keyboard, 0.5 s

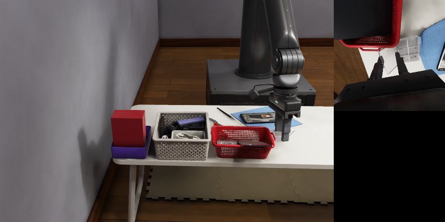R 339 513 915, 2 100 -10, -15 10 98, 34. Camera 551, -1 42 91, 100 2 0

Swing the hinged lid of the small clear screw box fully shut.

> a3 r8 w11 k17 l2 x6
